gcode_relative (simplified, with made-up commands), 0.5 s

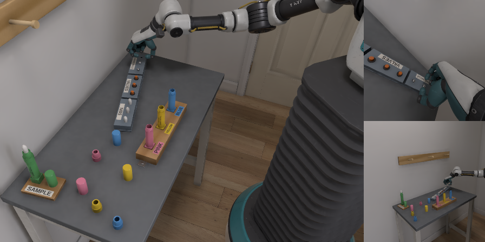R 469 -613 69, 0 1 -100, 84 -54 -1, 12, tips 18 27 107, 17 67 108, 7 43 74, -10 40 66, -21 39 59. Base. Camera 817 430 833, -32 -63 -71, -91 41 5

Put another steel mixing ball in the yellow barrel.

G91 G1 X0.9 Y-25.1 Z-15.8 A0.0 B0.4 C2.1 S12.8
